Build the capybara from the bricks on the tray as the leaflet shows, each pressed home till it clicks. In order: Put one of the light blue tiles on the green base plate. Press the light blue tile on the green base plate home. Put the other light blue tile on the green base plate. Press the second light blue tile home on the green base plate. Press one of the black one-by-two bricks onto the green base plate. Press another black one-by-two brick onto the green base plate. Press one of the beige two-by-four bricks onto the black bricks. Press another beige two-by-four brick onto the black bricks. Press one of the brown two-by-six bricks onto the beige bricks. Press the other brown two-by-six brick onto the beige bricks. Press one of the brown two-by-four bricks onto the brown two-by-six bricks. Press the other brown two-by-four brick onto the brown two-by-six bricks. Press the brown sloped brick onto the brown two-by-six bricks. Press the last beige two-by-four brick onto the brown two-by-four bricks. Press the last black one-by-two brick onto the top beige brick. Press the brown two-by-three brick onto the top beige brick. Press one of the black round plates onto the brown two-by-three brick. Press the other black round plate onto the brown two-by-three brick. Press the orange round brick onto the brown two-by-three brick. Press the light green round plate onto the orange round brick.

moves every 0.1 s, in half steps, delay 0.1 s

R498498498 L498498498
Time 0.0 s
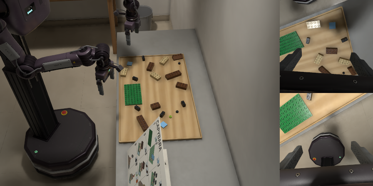C547 R452774517500600500462500407110e363734513 L485763600500600500538500593110e446665656

hold
R503496492497500496500
R514490482492500489500
R524482472486500484500
R531476465481500480500
R541468460480498475500
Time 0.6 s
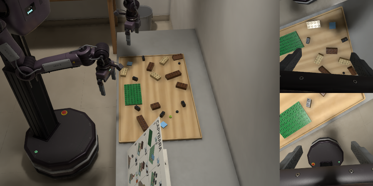C547 R457772513509599492462496408110e363734506 L485763600500600500538500593110e446665656

R547460459479496469500
R547456461477494465500
R546452465478490461500 L496498501
R540452472481486462500e501476421
R529456480485484464500e502466413
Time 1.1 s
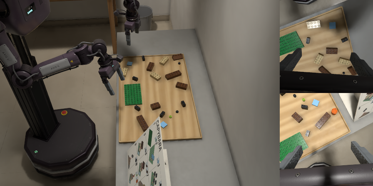C547 R470760503540588474465488407110e363730487 L485763600500600500538500593110e446665656

R516464486490480469500e496460412
R501478492494476475500e490454415
R483494494500476484500e486446415
R461512493503476493500e480440418
R437528487507478503500e473436423
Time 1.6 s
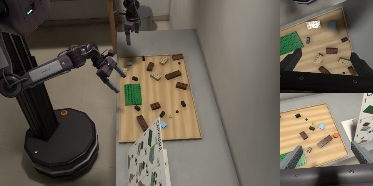C547 R471754500565573479482488402110e359715462 L485763600500600500538500593110e445665656

R416540478510484513500e468434430
R398548466511490521500e465430436
R383552456512496529500e460430445
R370550450513504535500e459432455
R361544445514510538500e456436464
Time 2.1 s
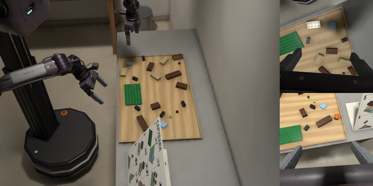C547 R444767491552585493493496400110e347696445 L485763600500600500538500593110e445665656

R357536446514514538500e456440472
R360526451512520539500e458446478
R367516456509522537500e462454485
R378508465507522533500e464460489 L498498500
R393504473506520529500e471468494
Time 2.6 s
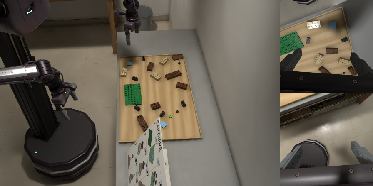C547 R406775477518598498476502403110e334681439 L485763600500600500538500593110e446665656

R412498480505518523500e478476499
R433496485503514518500e484484500
R454498490502510512500e492490501
R477500495501506508500
R492498501
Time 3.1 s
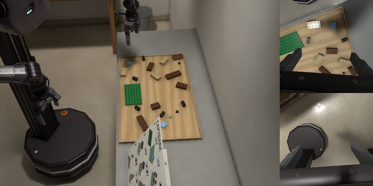C547 R387775473501600500462500407110e328675439 L485763600500600500538500593110e446665656

hold
hold
hold
hold
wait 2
R496498501
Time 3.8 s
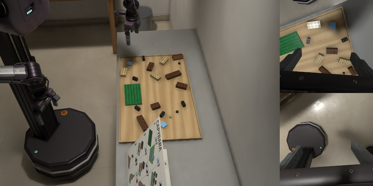C547 R387774473500600500462500407110e328676439 L485763600500600500538500593110e446665656

hold
hold
L475500497500508500500
L449502493500516500500
L424504489500524500500
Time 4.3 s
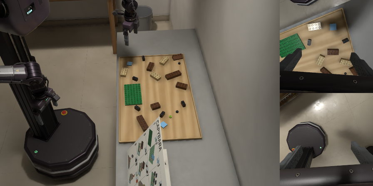C547 R387774473500600500462500407110e328675439 L480764599500600500543500590110e445665657

L405506485500530500500
L395506485500532500500
L395506485500534500500
L397508484500534500500e500504500
L401508486500532500500e505502493
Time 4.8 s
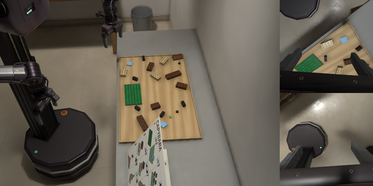C547 R386774473500600500462500407110e328675439 L452766595500600500569500572110e442667661

L419506487500526500500
L440504492500518502500
L467502499500510502500
L490500501
hold
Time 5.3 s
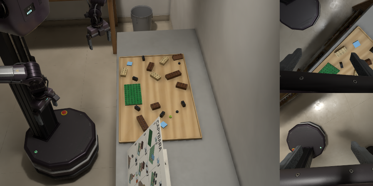C547 R387774473500600500462500407110e328676439 L439767592500600500579500561110e443668660

hold
hold
hold
L498498502
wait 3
B505498500
B513494500
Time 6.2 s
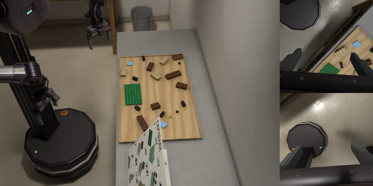C547 R387774473500600500462500407110e329676438 L439766592500600500579500561110e443668659

B521489500
L503500493 B529485500
B536482500
B542480500
B545478500
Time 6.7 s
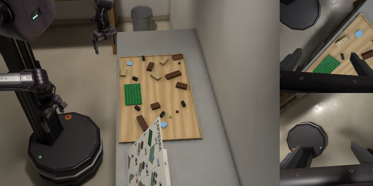C547 R400774458500600500462500407110e342676424 L452767578500600500579500561110e456668645

B547477500
B548477500
B547477500
B544478500
B541480500
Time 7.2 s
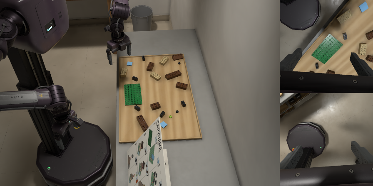C547 R420775436500600500462500407110e361676402 L471767555500600500579500561110e475668623

B535483500
B528487500
B520490500
B512494500
hold
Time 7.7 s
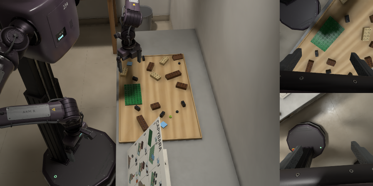C547 R430775424499600500462500407110e371675390 L482767544500600501579500561110e486668612

hold
R499498504
hold
hold
hold
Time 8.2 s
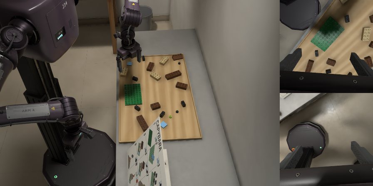C547 R430774425500600500462500407110e371676391 L482766544500600500579500561110e486668611

hold
hold
hold
hold
R498500502 L498500502
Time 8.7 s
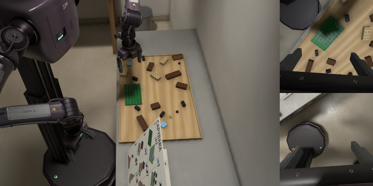C547 R430774425500600500462500407110e371676390 L482766544500600500579500561110e486668611

R500508500e504512499 L500508500e502510498
R500522500e504524499 L500522500e502524498
R498534500e502538500 L498534500e502536498
R498544502e502546500 L498544502e502544498
R498552502e504550501 L498552502e502548498
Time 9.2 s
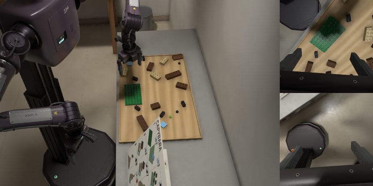C547 R430782425500600500462500407110e372683390 L482774544500600500579500561110e486676611

R498544500e504542499 L498544502e502540498
R498540500e504540499 L498540502e502540498
R498540502e502544500 L498542500e502544498
R496540503e502542500 L498540500e502542498
R498538500e502540500 L498538502e502538498
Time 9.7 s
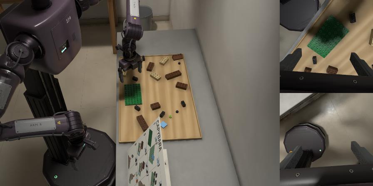C547 R430795425500600500462500407110e372695390 L482787544500600500579500561110e486687611

R498538500e502542500 L498538502e502540498
R498538502e502542500 L498540500e500542498
R498534502e502538500 L498534500e500536498
R498532500e504534499 L498532502e502532498
R498528500e502536500 L500528502e500534500
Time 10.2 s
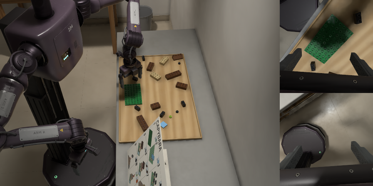C547 R430805425500600500462500407110e372706390 L482797544500600500579500561110e486698611

R498518502e500532500 L498520500e500530502
R498508502
R500500500 L498500502
hold
hold
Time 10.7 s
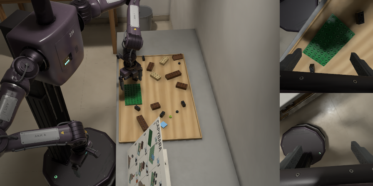C547 R430808425500600500462500407110e371709390 L482800544500600500579500561110e486702611

hold
E501497
E509483
E520464
E525453
E520462
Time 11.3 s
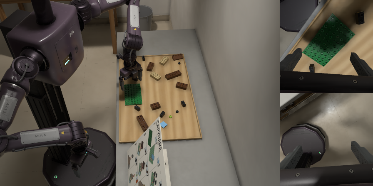C547 R430808425500600500462500407110e371709390 L482800544500600500579500561110e486702611

hold
hold
hold
hold
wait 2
L511502484500500500460
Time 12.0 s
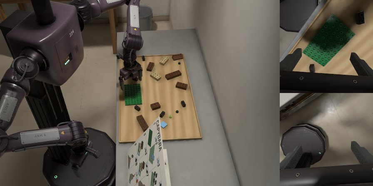C547 R430808425500600500462500407110e372709390 L482800544500600500579500561110e486702611

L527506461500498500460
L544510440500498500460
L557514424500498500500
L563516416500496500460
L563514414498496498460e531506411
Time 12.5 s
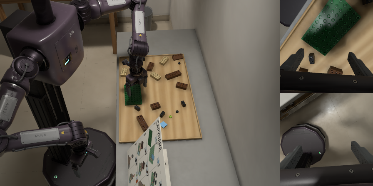C547 R430808425500600500462500407110e372709390 L493803529499600501578500563085e495704593

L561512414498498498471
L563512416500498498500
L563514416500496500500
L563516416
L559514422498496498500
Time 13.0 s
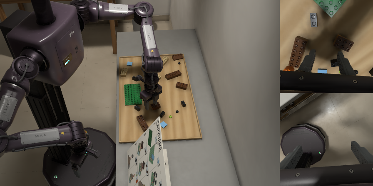C547 R430808425500600500462500407110e371709390 L511807504499600501576500565048e499708567

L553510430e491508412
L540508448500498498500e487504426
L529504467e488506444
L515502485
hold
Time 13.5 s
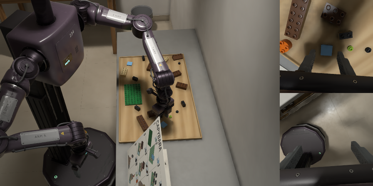C547 R430808424500600500462500407110e371709390 L523810488500600501575500567048e497709550

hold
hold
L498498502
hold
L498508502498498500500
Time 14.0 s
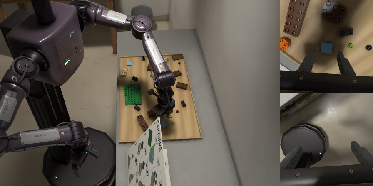C547 R430808425500600500462500407110e371709390 L523810488500600500575500567048e497709550

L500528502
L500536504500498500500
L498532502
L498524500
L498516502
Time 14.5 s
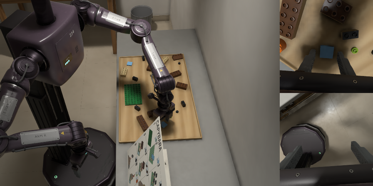C547 R430808424500600500462500407110e371709390 L523818488500600500574500568048e495714548

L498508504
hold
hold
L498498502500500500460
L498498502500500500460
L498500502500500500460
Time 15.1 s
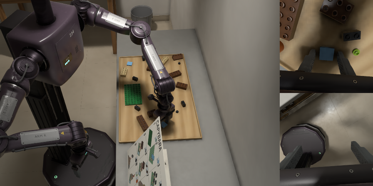C547 R430808425500600500462500407110e371709390 L523819488500600500574500568048e495715547

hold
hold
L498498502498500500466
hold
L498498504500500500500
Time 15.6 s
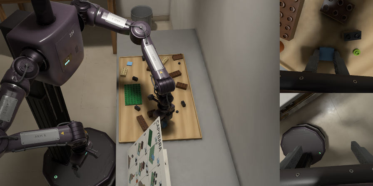C547 R430808425500600500462500407110e371709390 L523820488500600500574500568031e495715548

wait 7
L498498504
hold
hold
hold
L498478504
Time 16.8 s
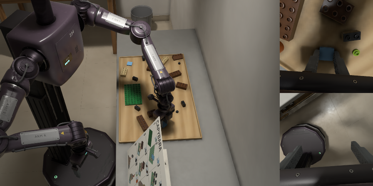C547 R430808425500600500462500407110e371709390 L523820488500600500574500568031e495715548

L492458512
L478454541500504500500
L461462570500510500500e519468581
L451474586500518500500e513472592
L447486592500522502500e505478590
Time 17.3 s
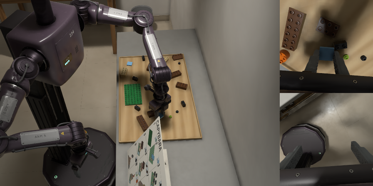C547 R430808425500600500462500407110e371709390 L516810501501600500579500562031e499707566

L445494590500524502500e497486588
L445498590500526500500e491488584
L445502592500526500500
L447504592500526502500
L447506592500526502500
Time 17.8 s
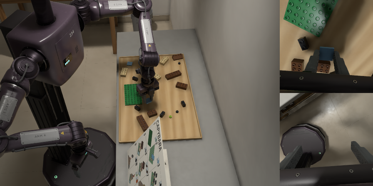C547 R430808425500600500462500407110e371709390 L501809527500600499591500541031e496704592

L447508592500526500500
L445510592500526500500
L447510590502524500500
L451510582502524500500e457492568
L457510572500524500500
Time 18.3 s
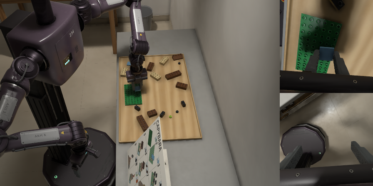C547 R430808425500600500462500407110e371709390 L487812551500600500599500517031e484703614

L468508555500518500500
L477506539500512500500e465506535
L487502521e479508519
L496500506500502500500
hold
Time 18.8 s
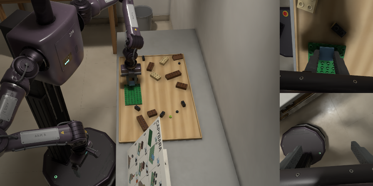C547 R430808425500600500462500407110e372709390 L482814560500600500600500507031e476703623

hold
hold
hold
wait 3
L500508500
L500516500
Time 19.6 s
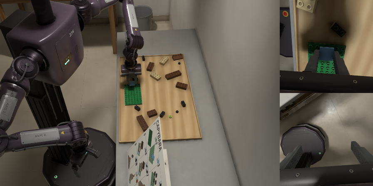C547 R430808425500600500462500407110e372709390 L482814560500600500600500507031e476704622

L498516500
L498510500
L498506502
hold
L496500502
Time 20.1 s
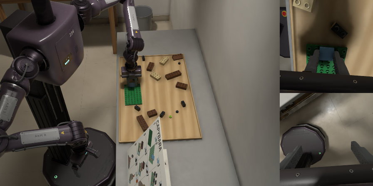C547 R430808425500600500462500407110e372709390 L482817560500600500600500507031e477705622

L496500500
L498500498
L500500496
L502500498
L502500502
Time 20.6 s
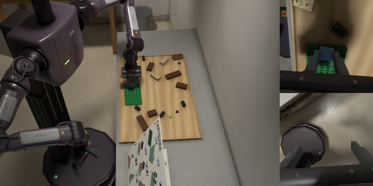C547 R430808425500600500462500407110e372709390 L482817560500600500600500507031e477705621

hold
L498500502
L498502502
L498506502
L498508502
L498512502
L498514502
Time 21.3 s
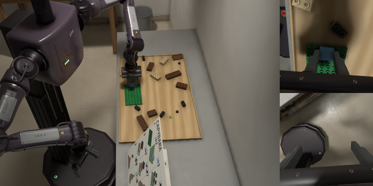C547 R430808425500600500462500407110e372709390 L482818560500600500600500507031e477705621

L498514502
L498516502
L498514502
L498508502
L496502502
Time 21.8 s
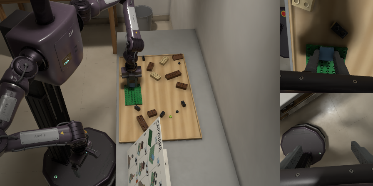C547 R430808425500600500462500407110e372710390 L482818560500600500600500507031e477705621

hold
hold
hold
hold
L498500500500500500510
